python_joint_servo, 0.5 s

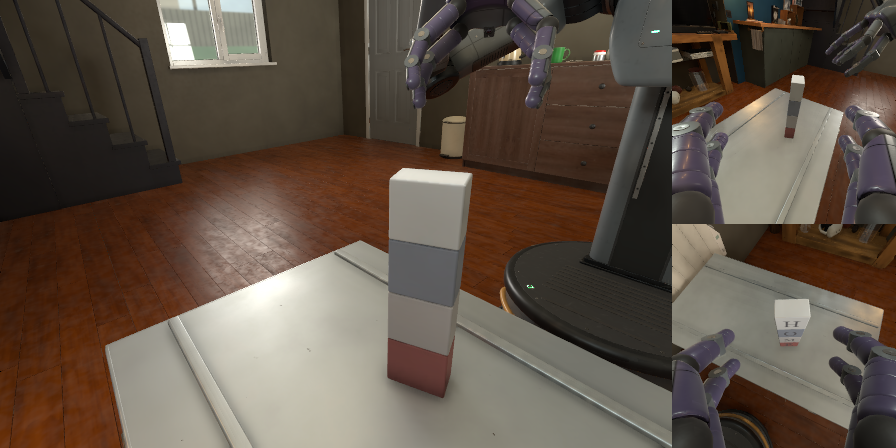R joints 47 44 -32 112 -125 85 -72, 668 -105 819, 57 26 -78, 42 -91 0, 125, tips 22 -72 176, 22 72 176, -22 72 176, -22 -72 176. L joints 10 27 13 112 88 -79 47, 671 237 791, 46 -84 -29, -86 -50 6, 151, tips 22 88 176, 22 -88 176, -22 -88 176, -22 88 176. Torso joints 380. Camera 1101 168 846, -54 -74 -40, -79 61 -5
right.servo_j([0.822, 0.775, -0.561, 1.947, -2.177, 1.480, -1.258])
right.gripper.move(0.125)
right.move_thumb(0.022, -0.072, 0.176)
right.move_index(0.022, 0.072, 0.176)
right.move_middle(-0.022, 0.072, 0.176)
right.move_ring(-0.022, -0.072, 0.176)
left.servo_j([0.179, 0.469, 0.231, 1.961, 1.542, -1.381, 0.819])
left.gripper.move(0.151)
left.move_thumb(0.022, 0.088, 0.176)
left.move_index(0.022, -0.088, 0.176)
left.move_middle(-0.022, -0.088, 0.176)
left.move_ring(-0.022, 0.088, 0.176)
torso.move(0.380)

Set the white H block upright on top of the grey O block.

right.servo_j([0.823, 0.776, -0.560, 1.946, -2.171, 1.486, -1.259])
right.gripper.move(0.126)
right.move_index(0.022, 0.073, 0.176)
right.move_middle(-0.022, 0.073, 0.176)
right.move_ring(-0.022, -0.073, 0.176)
left.servo_j([0.179, 0.469, 0.231, 1.962, 1.541, -1.381, 0.820])
